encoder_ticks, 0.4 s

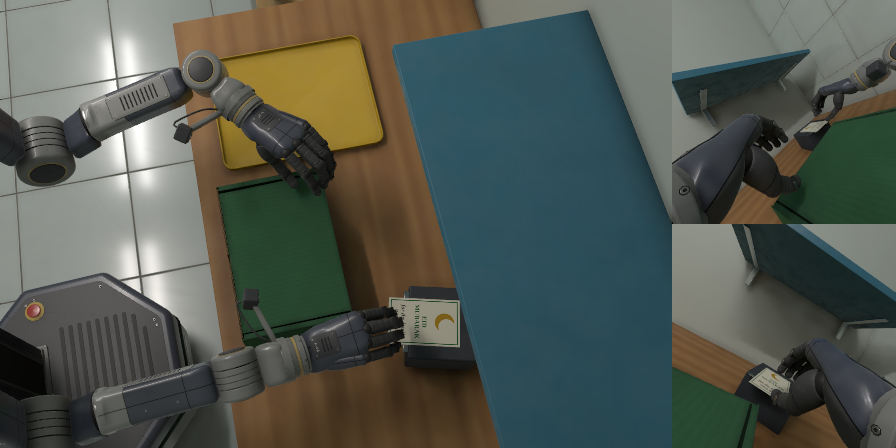R joints 19 17 -19 78 25 -12 -12, 670 -198 111, 71 13 -69, 70 -5 71, 26, tips 15 27 124, 21 67 126, 4 68 125, -12 68 122, -28 70 109. L joints 0 27 7 73 70 -64 -67, 608 46 139, 34 -59 -74, -50 55 -67, 54, tips 15 -12 125, 21 -81 126, 4 -81 125, -13 -82 122, -27 -84 110. Torso joints 600. Base. Camera 543 -450 1258, 8 35 -93, 97 -25 -1
2260,2242,1828,2941,2330,1911,1916,26,15,27,124,21,67,126,4,68,125,-12,68,122,-28,70,109,2045,2360,2123,2873,2843,1323,1283,54,15,-12,125,21,-81,126,4,-81,125,-13,-82,122,-27,-84,110,600,0,0,2048

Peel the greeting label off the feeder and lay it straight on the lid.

1852,2240,2277,2930,1785,1932,2339,26,15,26,124,21,67,125,4,68,125,-13,68,122,-27,71,109,2053,2373,2123,2857,2845,1312,1274,54,15,-13,125,21,-81,126,4,-81,125,-13,-82,122,-27,-83,109,600,0,0,2048
